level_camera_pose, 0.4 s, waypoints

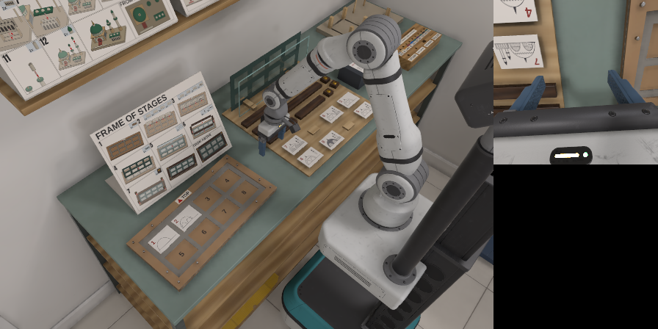R 107 1046 927, 0 100 0, -66 0 -75, 93. Base. Camera 1129, 2 78 62, 100 -2 0
R527761482500600500434500425093 B500500500

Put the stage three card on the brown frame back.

R556761508500600500433500426093
